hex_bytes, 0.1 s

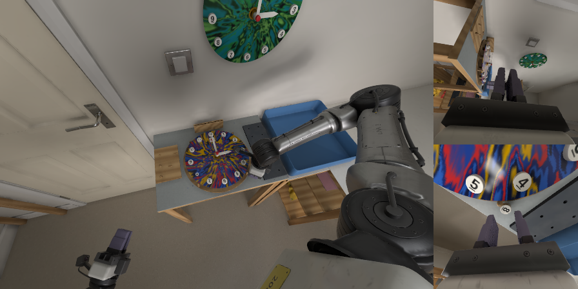R 164 643 244, 0 100 -1, 38 1 93, 34. L -296 575 8, 21 -2 98, 0 -100 -2, 8. Base. Head -43 59. Camera 693, 0 86 51, 100 0 0

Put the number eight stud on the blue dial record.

7FC7FF811800800800A3E800800800800800800E77800800800800800
